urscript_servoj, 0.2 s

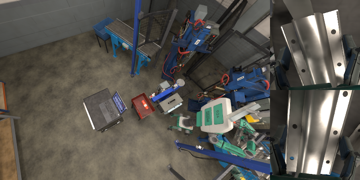R joints 116 17 52 81 -55 -54 -13, 611 -108 925, 12 22 -97, 87 -50 0, 97. L joints 100 -21 45 20 -55 -86 -84, 671 8 921, 11 22 -97, 87 -50 -1, 97. Torso joints 261. Base. Camera -1217 -501 2653, -4 38 -92, 96 26 7
servoj([2.0237, 0.3054, 0.9139, 1.4129, -0.9679, -0.9390, -0.2254]) # right
rq_move(42) # right
servoj([1.7439, -0.3694, 0.7834, 0.3500, -0.9629, -1.4978, -1.4655]) # left
rq_move(42) # left
set_torso([0.261])
set_base([0.000, 0.000, 0.0000])

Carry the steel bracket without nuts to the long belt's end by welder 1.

servoj([2.0253, 0.3073, 0.9156, 1.4136, -0.9650, -0.9431, -0.2265]) # right
rq_move(63) # right
servoj([1.7479, -0.3682, 0.7843, 0.3539, -0.9622, -1.4971, -1.4583]) # left
rq_move(63) # left
set_base([0.000, 0.000, 0.0003])
